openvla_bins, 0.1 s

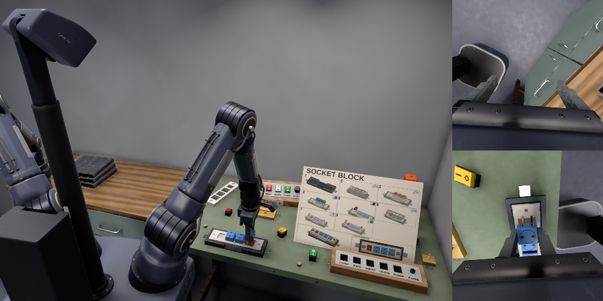R 91 315 1209, 3 90 44, -34 42 -84, 35. L -737 177 1292, 3 90 43, -18 -42 89, 110. Base. Camera 877, -3 -90 -43

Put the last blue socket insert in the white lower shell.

129 133 130 128 128 128 58 128 128 128 128 128 128 255 128 128 128
